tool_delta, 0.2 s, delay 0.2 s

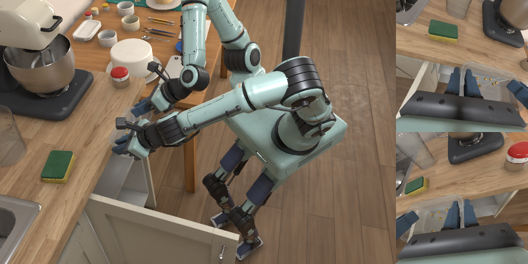R -186 749 778, -79 61 7, 21 15 97, 14. L -221 752 632, -72 64 28, 23 -15 96, 15. Camera 1726, 0 74 67, 100 0 0

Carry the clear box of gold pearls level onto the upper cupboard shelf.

R443510545499499502495 L445488545500500500495
